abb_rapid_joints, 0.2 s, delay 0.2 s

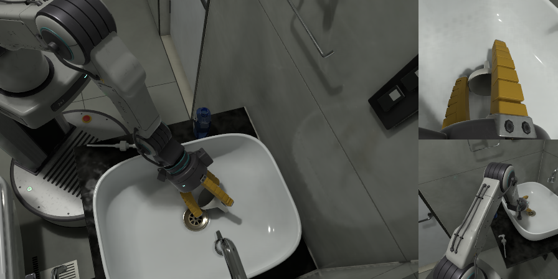R joints 5 54 106 -30 -30, 663 -51 869, 76 -7 -64, 25 -89 38, 82. Torso joints 496. Camera 646 -272 1611, -9 45 -89, 89 43 13
MoveAbsJ [4.9,54.2,105.6,-29.7,-30.0], vmax, fine, tool0;
g_MoveTo 82.0;
Set_torso [496.1];

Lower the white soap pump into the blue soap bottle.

MoveAbsJ [4.9,52.9,106.6,-29.5,-30.0], vmax, fine, tool0;
g_MoveTo 86.0;
